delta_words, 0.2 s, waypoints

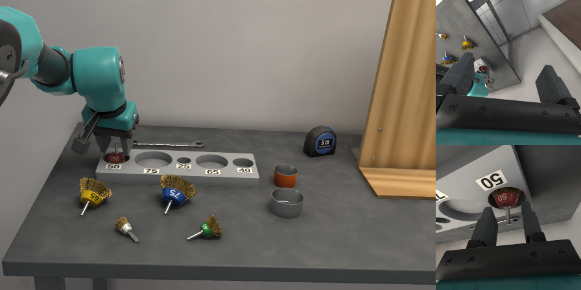R -179 430 902, 6 93 37, -98 -1 18, 38. L -411 166 728, 0 100 0, -81 0 58, 94. Camera 485, 3 42 91, 100 -7 0

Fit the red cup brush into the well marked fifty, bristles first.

R up 1 near 1 open 3 L right 0
